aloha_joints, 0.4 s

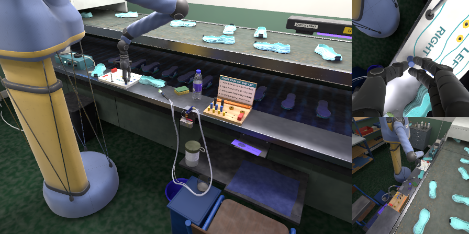R joints 64 52 -111 123 -56 -38 136, 455 -241 811, 7 5 -100, 96 26 8, 2, tips 0 -14 176, 15 15 178, -15 5 176. Torso joints 914. Base. Camera -1011 -1080 1562, 80 24 -55, 30 -96 1
[1.116, 0.906, -1.940, 2.144, -0.973, -0.657, 2.375, 0.02, 0.000, -0.014, 0.176, 0.015, 0.015, 0.178, -0.015, 0.005, 0.176, 0.914, 0.000, 0.000, 0.000]

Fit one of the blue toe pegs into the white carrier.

[1.114, 0.906, -1.941, 2.140, -0.967, -0.656, 2.370, 0.00, 0.000, -0.009, 0.174, 0.015, 0.007, 0.175, -0.015, 0.005, 0.176, 0.914, 0.000, 0.000, 0.000]
